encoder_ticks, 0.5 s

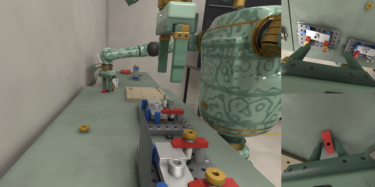R joints 85 39 -85 49 113 -97 -7, 609 -395 3, -1 -2 -100, 73 -68 0, 42. L joints 118 69 -93 113 149 -127 90, 420 343 224, -1 -1 -100, 0 -100 1, 110. Torso joints 308. Base. Camera 514 703 269, -10 -96 -25, -99 9 6
3011,2489,1082,2608,3333,940,1971,42,3394,2836,992,3335,3738,602,3074,110,308,0,0,2048

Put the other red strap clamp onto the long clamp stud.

3005,2486,1083,2602,3328,949,1966,2,3394,2836,992,3335,3738,602,3074,110,308,0,0,2048
